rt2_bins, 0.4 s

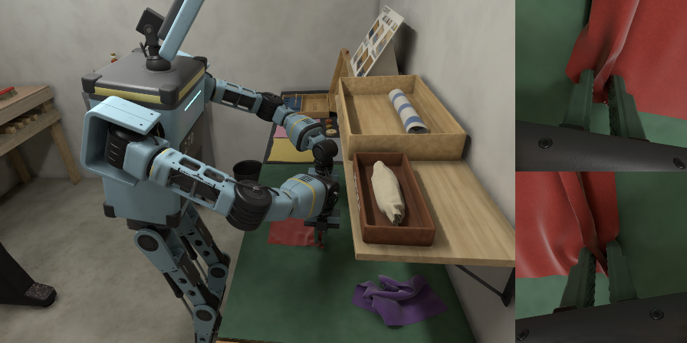R 494 -85 19, -5 0 -100, 100 -3 -5, 13. L 506 158 19, -5 0 -100, -100 6 5, 16. Base. Camera 463 -976 833, -15 84 -52, 99 13 -8

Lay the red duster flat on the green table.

0 133 128 129 129 135 128 178 133 128 129 129 135 128 181 128 128 128
